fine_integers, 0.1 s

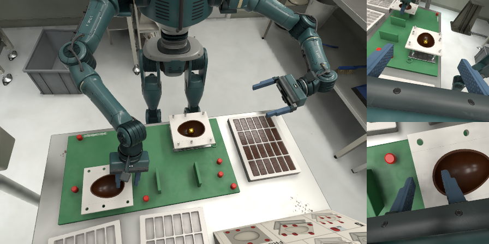R 652 -219 65, 32 -19 -93, 6 -97 22, 45. L 461 253 210, 7 -95 -31, -100 -8 1, 110. Base. Camera 887 -112 759, -54 12 -83, 13 99 6
65168,-21941,6545,28883,1455,4643,4549,46084,25284,20986,15073,-13815,10845,11000,0,0,0

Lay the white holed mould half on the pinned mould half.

65169,-21944,6544,28885,1447,4656,549,46085,25282,20988,15072,-13814,10847,11000,0,-4,0
